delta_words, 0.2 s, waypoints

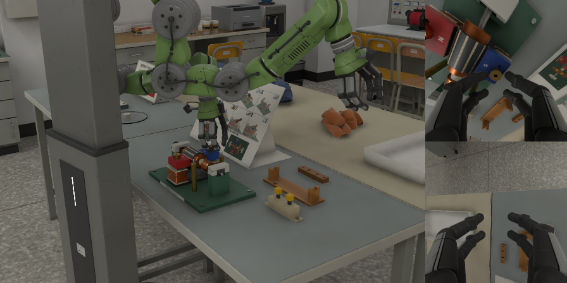R 399 367 1309, 43 90 -8, -78 32 -54, 41, tips 19 -29 147, 18 29 147, -18 29 147, -18 -29 147. L -2 569 1547, 14 99 -6, 43 0 90, 28, tips 19 22 147, 18 -22 147, -18 -21 147, -18 22 147. Base. Camera 1488, -1 34 94, 100 2 0

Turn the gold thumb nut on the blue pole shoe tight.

R right 0 open 1t500501500i500500500m500500500r500500500 L right 2 down 1 away 8 ccw 30 open 1m500500500r500499499 B500500500
